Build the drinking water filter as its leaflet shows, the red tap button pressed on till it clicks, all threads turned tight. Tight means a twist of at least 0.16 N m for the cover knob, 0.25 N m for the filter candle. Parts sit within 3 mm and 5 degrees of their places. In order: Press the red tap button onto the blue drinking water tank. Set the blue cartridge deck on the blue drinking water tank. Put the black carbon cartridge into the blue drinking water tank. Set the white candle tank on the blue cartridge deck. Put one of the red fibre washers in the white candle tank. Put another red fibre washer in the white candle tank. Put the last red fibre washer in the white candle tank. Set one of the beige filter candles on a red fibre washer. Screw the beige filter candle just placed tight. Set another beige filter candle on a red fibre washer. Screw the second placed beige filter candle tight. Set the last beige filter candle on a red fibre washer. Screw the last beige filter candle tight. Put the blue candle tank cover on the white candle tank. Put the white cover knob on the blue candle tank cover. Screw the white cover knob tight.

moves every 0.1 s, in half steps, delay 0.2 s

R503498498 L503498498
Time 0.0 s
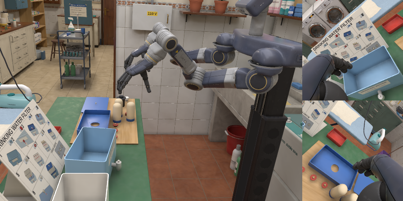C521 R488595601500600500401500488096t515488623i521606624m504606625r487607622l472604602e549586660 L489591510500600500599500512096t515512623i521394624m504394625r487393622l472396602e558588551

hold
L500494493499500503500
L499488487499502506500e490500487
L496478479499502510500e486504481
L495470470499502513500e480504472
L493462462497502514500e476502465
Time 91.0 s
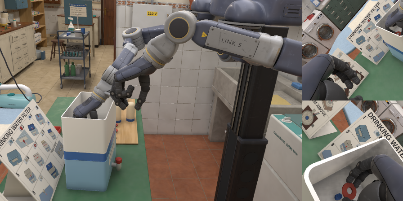C521 R445626479500600500412500453025t516527624i524567625m506567625r490542557l479541552e484549565 L491566412500600501597500474020t515470624i524435626m506435626r490460566l479461559e588527376

R509524504501500502500
R509526504
R508520502
R504512502
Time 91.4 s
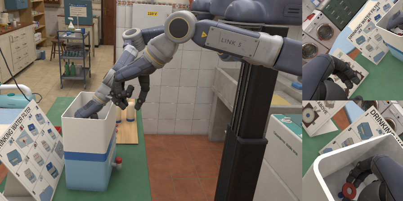C521 R446629479500600500412500453025t516527624i524567625m506567625r490542557l479541552e484550564 L491566412500600501597500474020t515470624i524435626m506435626r490460566l479461559e588527376

R501506502
R501504502
R501502502
R503500501
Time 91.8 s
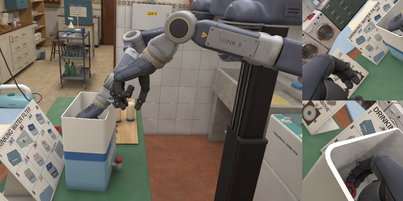C521 R446633479500600501412500453025t516527624i524567625m506567625r490542557l479541552e485553564 L491566412500600501597500474020t515470624i524435626m506435626r490460566l479461559e588527376

R504500500
R506502501
R507502503
R506500506
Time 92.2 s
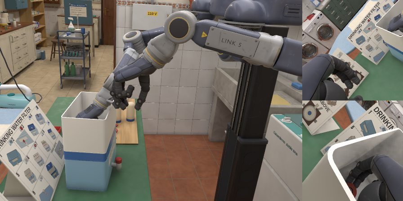C521 R446633478500600501412500453025t516527624i524567625m506567625r490542557l479541552e485553563 L491566412500600501597500474020t515470624i524435626m506435626r490460566l479461559e588527376

R503502508
R499502510
R497502507
R497498502
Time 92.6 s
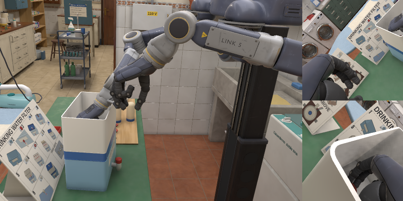C521 R447633479500600501412500453025t516527624i524567625m506567625r490542557l479541552e485553564 L491566412500600501597500474020t515470624i524435626m506435626r490460566l479461559e588527376

R497498499t499506499i499497500
R499498498
R502500499
R504500500
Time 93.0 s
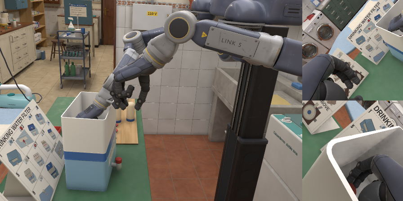C521 R446634479500600501412500453025t516527624i523567625m506567625r490542557l479541552e485553564 L491566412500600501597500474020t515470624i524435626m506435626r490460566l479461559e588527376

R504500502
hold
R502500503
R504500502
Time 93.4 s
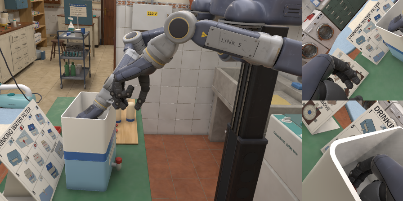C521 R446634479500600501412500453025t515527624i523567625m506567625r490542557l479541552e485554563 L491566412500600501597500474020t515470624i524435626m506435626r490460566l479461559e588527376

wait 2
R502504503
R502508503
R501506502
hold
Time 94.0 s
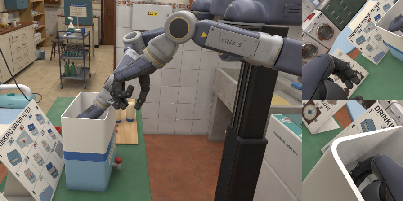C521 R447635479500600501412500453025t515527624i523567625m506567625r490542557l479541552e485554564 L491566412500600501597500474020t515470624i524435626m506435626r490460566l479461559e588527376

hold
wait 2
R502500503t501503499i500499499m500498499
R502500503498502501500t501500500i500500501m500499500
Rt500498500i500501500m500501500
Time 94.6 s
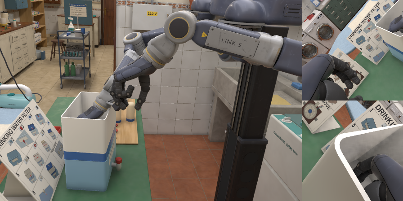C521 R446635479500600501412500453025t514527624i523567625m506567625r490542557l479541552e485555563 L491566412500600501597500474020t515470624i524435626m506435626r490460566l479461559e588527376

R504500502500500500500t500497500i500503500m500503500
Rt500496500i500504500m500504500
Rt500496500i500504500m500504500
Rt500496500i500503500m500502500
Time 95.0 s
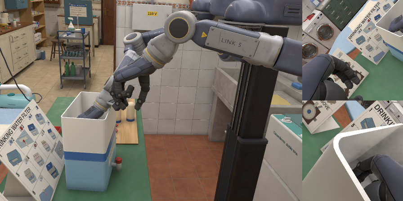C521 R446635479500600500411500454028t515525624i523569625m506569625r490542557l479541552e486555564 L491566412500600501597500474020t515470624i524435626m506435626r490460566l479461559e588527376

R501498502t500497500i500503500
R501492502t500497500e496490498
R501480502t500499500e494482501
R501460502i500499500r500499504l500499503e493476507
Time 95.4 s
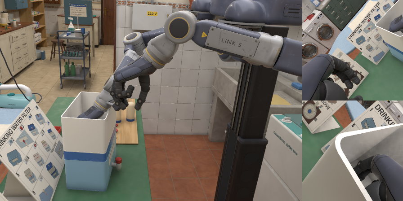C521 R447635479500600500412500453036t515521624i523573625m506572625r490542557l479541552e486555563 L491566412500600501597500474020t515470624i524435626m506435626r490460566l479461559e588527376

R502440503500502500500i500499500m500501500l500499504e492468510
R504418502500504500500l500499502e490458511
R504404502500508500500t500498500i500503500m500503500r500500502l500500502e490450511
R502396503500510500500r500500502e490444506
